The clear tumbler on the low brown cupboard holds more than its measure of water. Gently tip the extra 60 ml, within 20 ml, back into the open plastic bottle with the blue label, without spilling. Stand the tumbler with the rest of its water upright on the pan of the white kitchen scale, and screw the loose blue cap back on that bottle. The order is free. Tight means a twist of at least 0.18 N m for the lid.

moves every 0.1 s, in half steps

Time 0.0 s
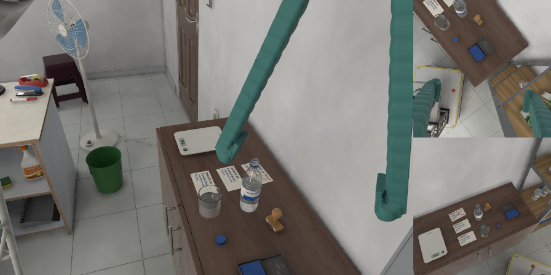C537 R532578322500600500588500453190e422538313

hold
R498502506500502500500
R495506515500504500497
R491514531500506500500
R485522548500512500496
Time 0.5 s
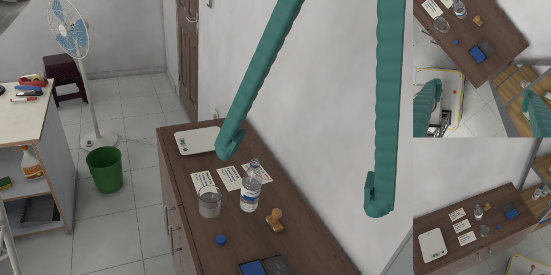C537 R531580326500600500586500449185e420537314

R481532567500516500500
R477540583502520501497
R474544592503524499500
R472544596503524499496
R472546598504524499500
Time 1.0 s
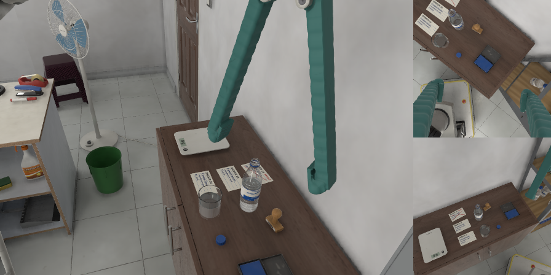C537 R524591350500600497574498433177e412537317

R474548597506524500497
R470546597506524500500
R472546598506524500497
R472546598506524500500
R472546596508524500496
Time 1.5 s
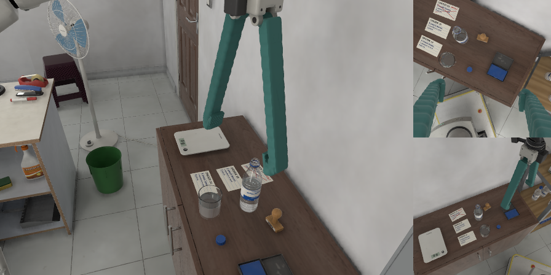C537 R518603373501600497559497419172e409536319

R470548596509524499500
R469550595509524499496
R465554592509522497500
R467558588511522493496
R460560582512522489500
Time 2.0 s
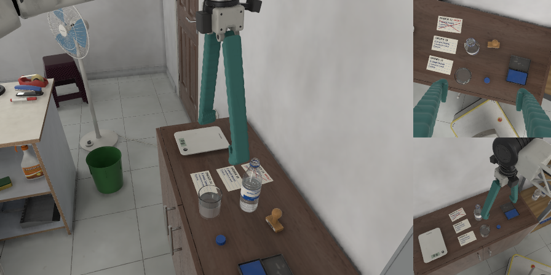C537 R508619400506600499538497408160e406536321

R457566577513522485495
R457568564514520481500
R457564552513516477500
R458562540513512477497
R461558526513508477500
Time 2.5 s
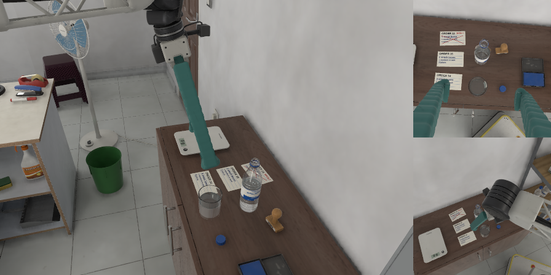C537 R497636415526596503522497403152e393536310

R464554514511506476500
R467550506512506474497
R468548501510504476500
R468546494510502476496
R470546495509500478500
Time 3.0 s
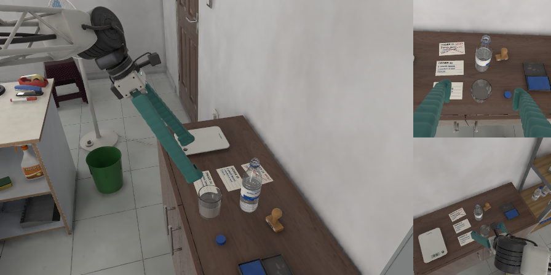C537 R489650415550586507517499401145e385537293

R471542493506500479500
R473542494506502481495
R475550492506502481500
R477556493505502478500
R480564496505502478493
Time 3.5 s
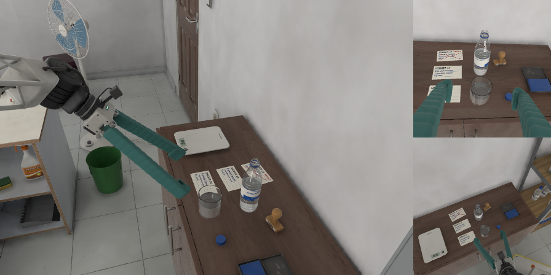C537 R482663414569572510515499401138e389537286

R488580498504500480500
R497594497503500482492
R506590500502502488500
R512572502501502496497
R515548500
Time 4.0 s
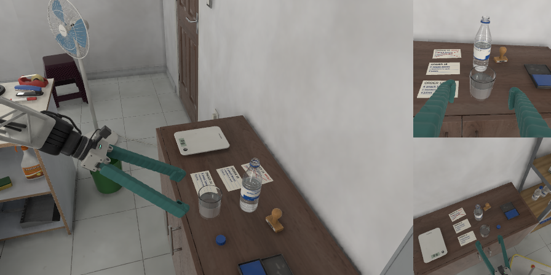C537 R483684414579561511513500401125e393536305

R511528499
R504514499
hold
hold
hold
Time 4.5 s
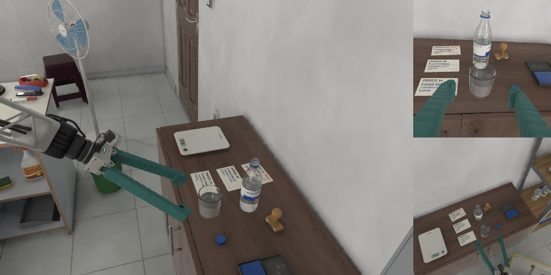C537 R484687414578562511513500401125e394536307

R506504502500500500497
R513510504500500500493
R525522506
R534530506501498498488
R541536509
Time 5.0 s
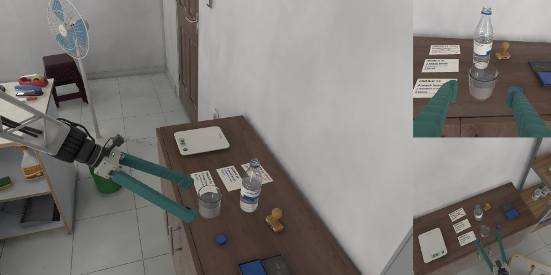C537 R490692415578562511514500401113e394536313

R543538509501500498492
R545540510500500500500
R541536509500500500495
R536530507
R530524505
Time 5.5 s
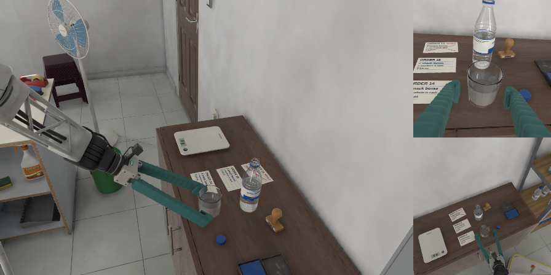C537 R501702417578562510514500401103e398536327

R520518502
R515510500
R508504502
hold
R500500500
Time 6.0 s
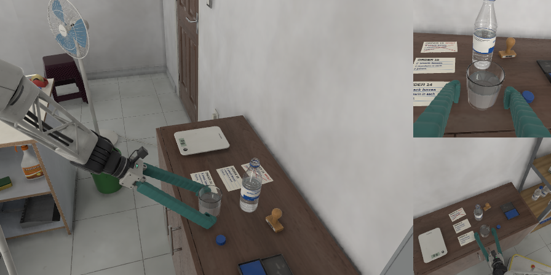C537 R503704418578562511514500401103e399537331

hold
R500500500500498500460
R500500500500500500460
R500500500500500500460
hold
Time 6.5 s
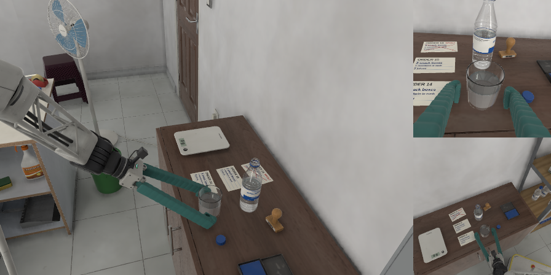C537 R503704418578562511514500401099e399537331

R500498500500500500460
R500498500500500500460
R500500500500500500460
R500500500500500500460
R500500500500500500490
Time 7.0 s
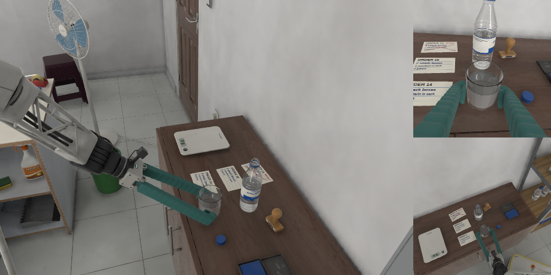C537 R503704418578562511514500401073e399537331

R500500500500500500490
R500500500500500500490
hold
hold
hold
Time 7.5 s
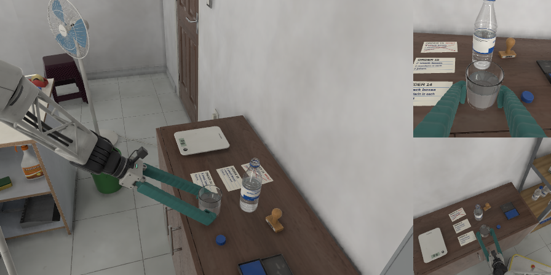C537 R503704418578562511514500401073e399537331

hold
hold
R500494500
R500484500
R500466500
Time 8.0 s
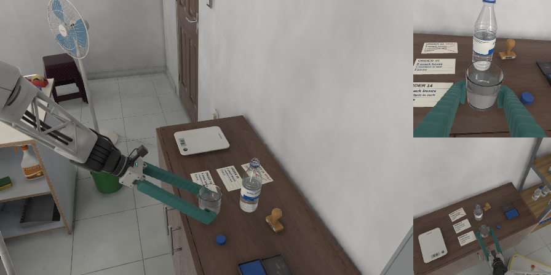C537 R503702418578562511514500401073e399537329

R500450500
R499436502501500503500
R501428503500500506500
R505424504498500512500
R510426507497500518500
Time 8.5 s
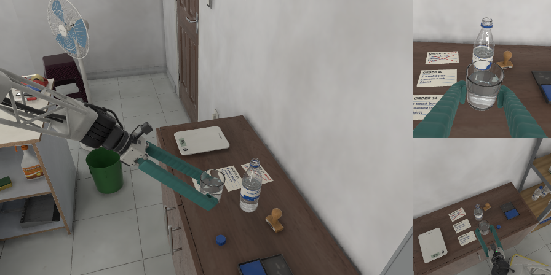C537 R504684418572569510514500401073e394536312

R515430511497500522500
R518438510497500522500
R519446508496500520500
R517454507497500518500
R510466507498500512500
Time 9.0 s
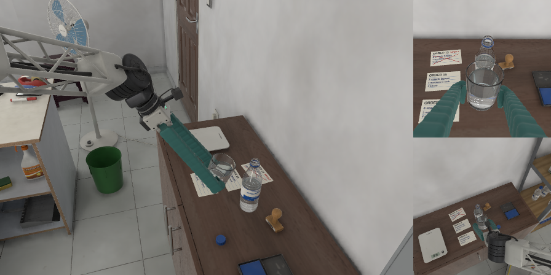C537 R508670421554584508514501401073e392536308

R507478504498500506500
hold
hold
hold
hold
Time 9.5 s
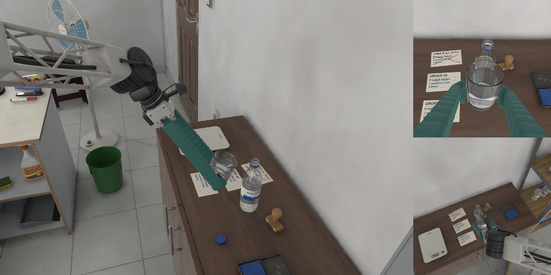C537 R509668421553584507514500401073e392536309

hold
hold
hold
hold
hold
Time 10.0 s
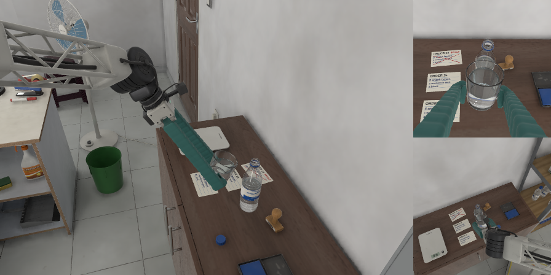C537 R509668421553585507514500401073e392536309

hold
hold
hold
hold
R504492501499500504500
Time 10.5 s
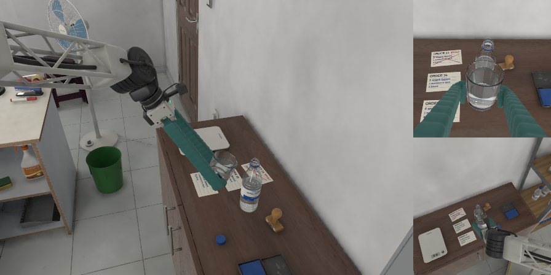C537 R509668421553585507514500401073e392536309

R511486504500500508500
R522478503498500512500
R529472501498500514500
R530470503498502514500
R529472503498502514500
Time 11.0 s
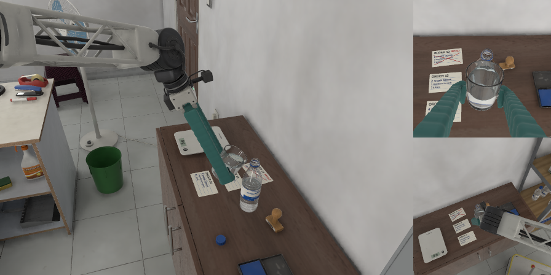C537 R514663422541591507514501401073e397536315

R527480502496502513500
R523482501496500513500
R518488503496500511500
R514488502496500511500
R508492502497500510500
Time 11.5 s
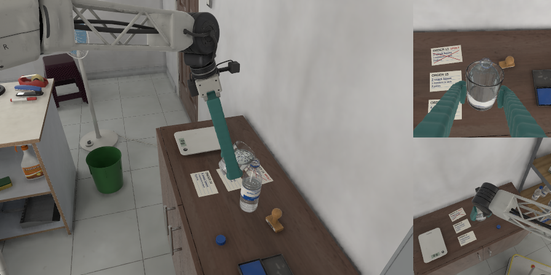C537 R520659423526596504514500401073e406536325

R503492499499500510500
R500492500499500510500
R502494501499500510500
R502492501497500510500
R500492500497500510500
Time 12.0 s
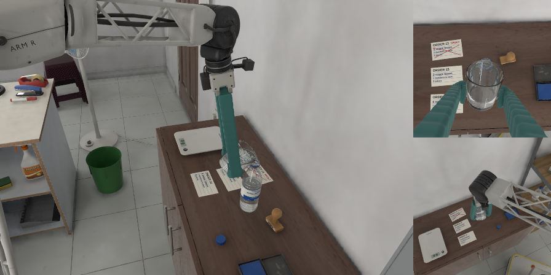C537 R521657423516599503514500401073e412537330

R500494500498500508500
R500494500500500508500
R498492499500500506500
R500496500498500506500
R498496499499500504500
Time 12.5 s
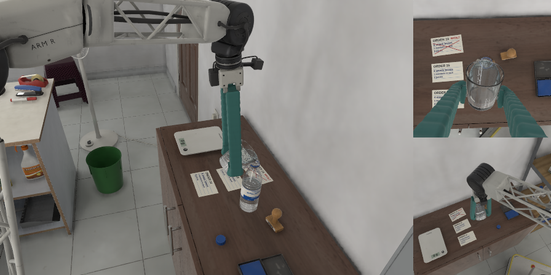C537 R520657423509600502514500401073e417538333

hold
R500496500499500502500
R500496500
R500496500499500502500
R499494497499500502500
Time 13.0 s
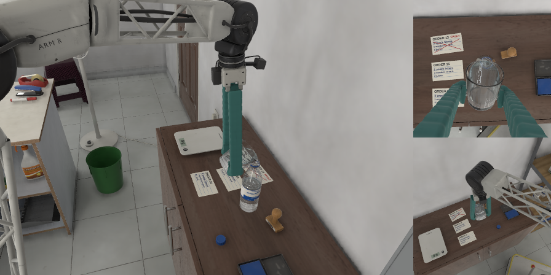C537 R520656423507600501514500401073e419539335

R501496498499502502500
R500496500499502502500
R500496500499500502500
R500496500
R500496500501500503500
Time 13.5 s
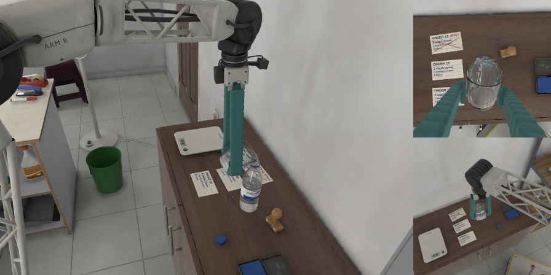C537 R520656423505600501514500401073e420539336

hold
R500496500499500502500
R498496499499500502500
R500498500499500502500
R500496500499500502500
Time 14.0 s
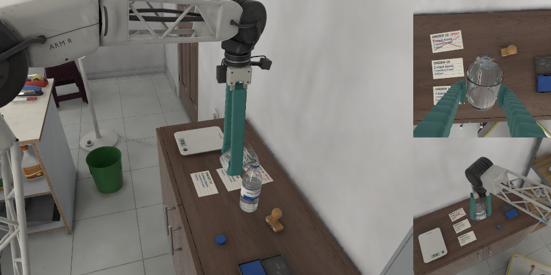C537 R520656423503600501514500401073e422540336

R500496500499500502500
R500496500499500502500
R500496500499500502500
R498496499499500502500
R498496499499500502500
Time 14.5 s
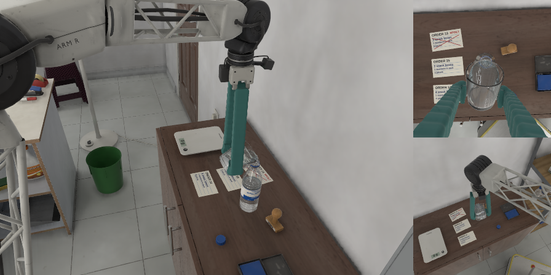C537 R520656423501600500514500401073e423540337

R500496500499500502500
R500496500499500502500
R500496500499500502500
R500496500499500502500
R500496500499500502500
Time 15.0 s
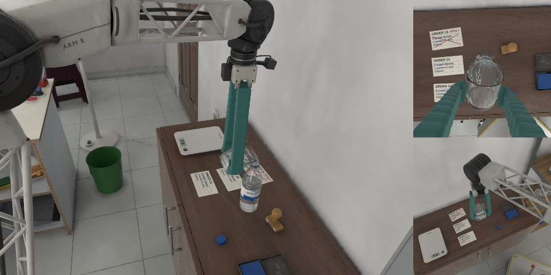C537 R520655423499600500514500401073e425540339

R500496500501500503500
hold
R500496500499500502500
R500496500
R500496500499500502500
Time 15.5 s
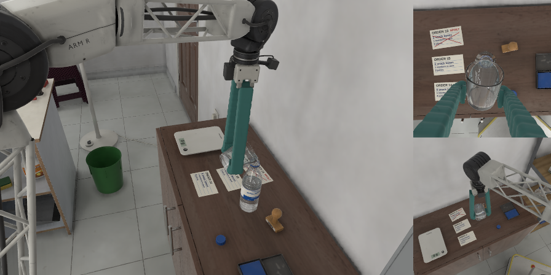C537 R520655423497600500514500401073e426541339

R500496500499500502500
R501496498499500502500
R498496499499500502500
R498496499499500502500
R500496500499500502500
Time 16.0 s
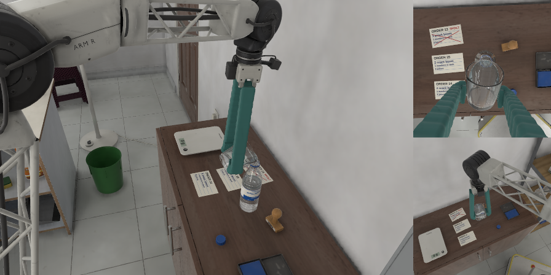C537 R520655423494600499514500401073e428541340

R500496500499500502500
R500496500501500503500
R500496500499500502500
R500496500499500502500
R499498502499500502500
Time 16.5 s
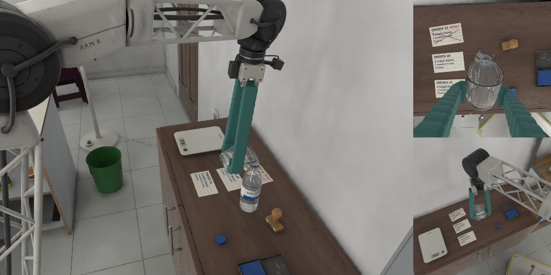C537 R520654423492600499514500401073e430542341

R500498500499500502500
R500496500499500502500
R500496500499500502500
R500500500501500498500
R501502498501500490500
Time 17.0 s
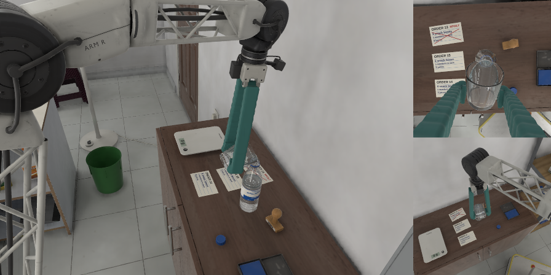C537 R520654423491600499514500401073e431542342

R499504497503500482500
R500506500505500478500
R500508500504500474500
R502510501505500470500
R500510500505500470500
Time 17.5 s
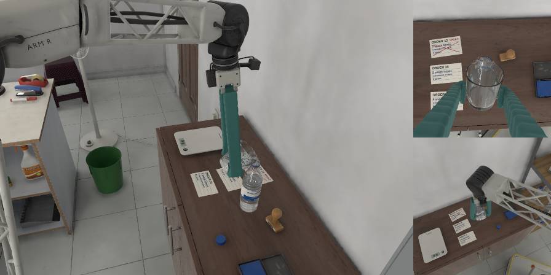C537 R521658423515599501513499401073e416538333

R500508500506500473500
R498504499505498485500
hold
hold
hold
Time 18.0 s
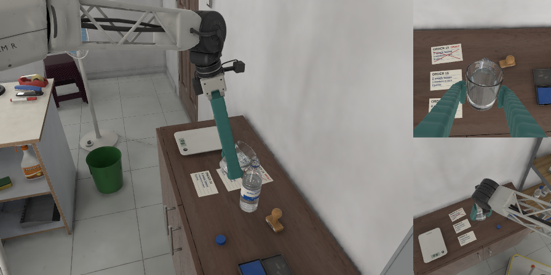C537 R521659423524597504514501401073e408537326

hold
hold
hold
hold
hold
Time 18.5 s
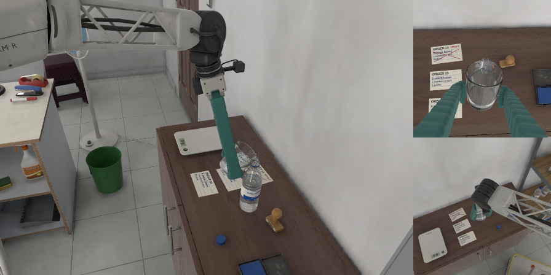C537 R521659423524597504514500401073e408537326

hold
hold
hold
R496498501499500496500
R494498500500500492500
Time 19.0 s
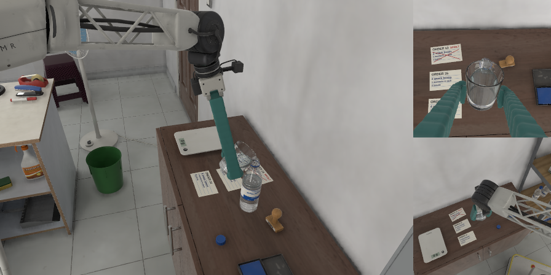C537 R520659423526596503514500401073e407537326

R488498498502500486500
R482500497504500480500
R478502495505500476500
R478504497505500476500
R478506495505500476500
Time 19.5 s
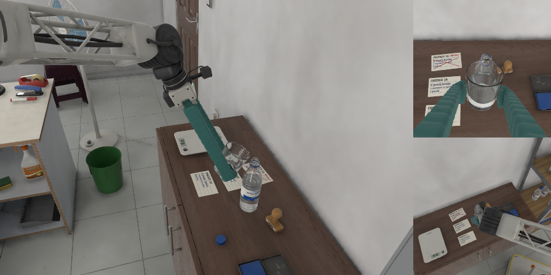C537 R516660423544590506514500401073e397536315

R478508495503500476500
R478510497503500476500
R478512497505500476500
R478514504505498478500
R478516516504494480500
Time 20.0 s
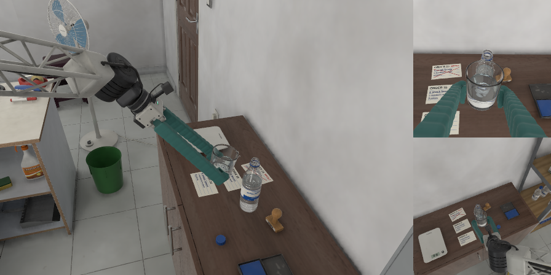C537 R510664423567574509514500401073e391536305

R480518531503492484500
R483518547504490489500
R486520567502488492500
R487518582501486496500
R488518595501482498500
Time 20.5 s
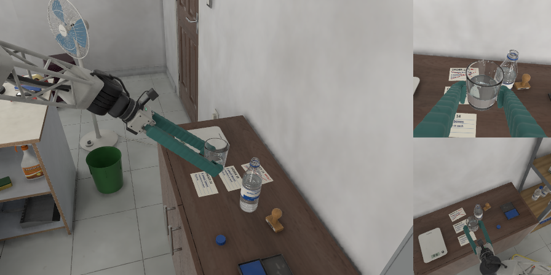C537 R506669440572567517524499403073e394536313

R488518601503480499500
R489518603504478499500
R489518603504478499500
R487518603503478499500
R487518605503480497500
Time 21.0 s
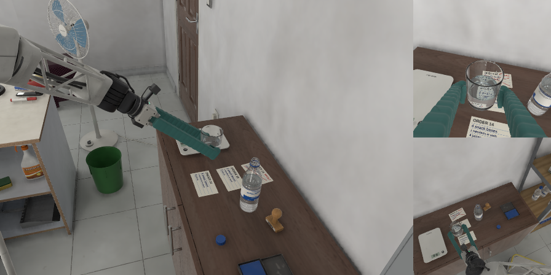C537 R503675468569566530541499409073e399537329

R488516605503480497500
R489518603505478497500
R489518603504478499500
R487520603504480499500
R488526601503482499500
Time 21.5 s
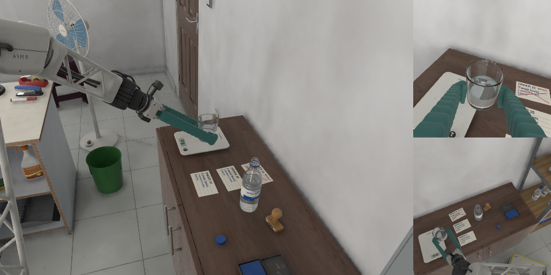C537 R500681495564564542555500417073e404539347

R490532593503484497500
R491538577
R493540563504494499500
R495542551
R496542541502496501500
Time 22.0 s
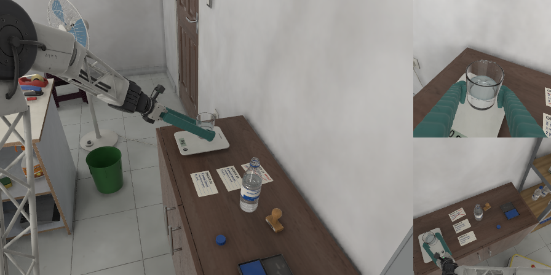C537 R498692514562563547560500420073e408545365

R496538526
R498532514
R498522506
R500514500
hold
